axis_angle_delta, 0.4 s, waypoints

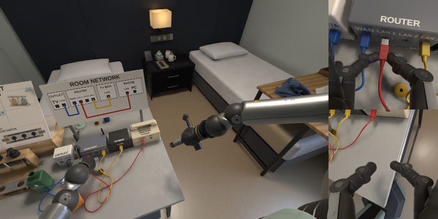R 507 -213 949, 40 45 -80, 32 -89 -34, 22, tips 0 -20 145, 23 102 129, 0 19 147, -23 102 129. L 624 200 837, 70 8 -71, 8 -100 -3, 8, tips 0 13 144, 23 -86 142, 0 -12 146, -23 -78 144. Base. Camera 133 -28 1541, 70 -24 -68, -33 -95 0

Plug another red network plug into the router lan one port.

right position: 0.0 0.0 0.0; thumb: 0.0 0.0 0.0; index: 0.0 0.0 0.0; middle: 0.0 0.0 0.0; ring: 0.0 0.0 0.0
left position: 0.8 0.0 -0.4; rotation: 0.14 0.48 -0.87 0.1; gripper: 0.0; thumb: 0.0 -2.7 -1.5; index: 0.0 0.0 0.0; middle: 0.0 3.9 -2.6; ring: 0.0 -0.1 0.0
base: 0.0 0.0 0.0
